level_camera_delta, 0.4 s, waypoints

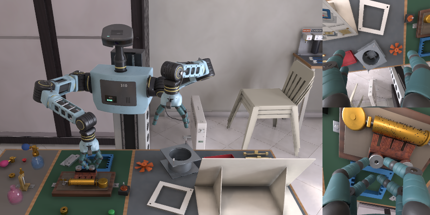R -317 850 1123, 0 100 0, -96 0 -26, 22, tips 19 -19 131, 19 20 131, -19 9 128, -19 -9 128. L 42 611 1093, 0 100 0, -99 0 17, 112, tips 19 66 131, 19 -66 131, -19 -66 131, -19 66 131. Base. Camera 1733, 0 45 89, 100 0 0

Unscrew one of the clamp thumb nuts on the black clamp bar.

R495496498500464500486t500504499i500496499m500505502r500495502 L500500500500500500500 B500500500
